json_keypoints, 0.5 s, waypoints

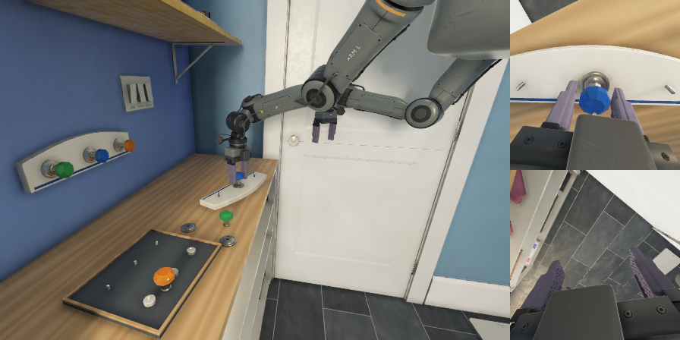R 542 -155 158, 0 0 -100, 0 -100 0, 94. L 564 279 54, 0 0 -100, -23 97 0, 49. Base. Camera -170 708 405, 77 -53 -35, -56 -83 2
{"right": {"points": [542.4, -155.1, 277.9, 542.4, -98.1, 157.9, 542.4, -212.1, 158.0]}, "left": {"points": [563.3, 278.9, 174.4, 555.6, 312.6, 54.4, 571.5, 245.0, 54.5]}, "base": [0.0, 0.0, 0.000]}

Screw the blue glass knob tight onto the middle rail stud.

{"right": {"points": [542.4, -155.0, 278.0, 542.4, -98.1, 158.0, 542.4, -212.1, 158.0]}, "left": {"points": [563.3, 279.0, 174.5, 558.2, 302.1, 54.5, 568.9, 255.9, 54.5]}, "base": [0.1, -0.1, 0.000]}
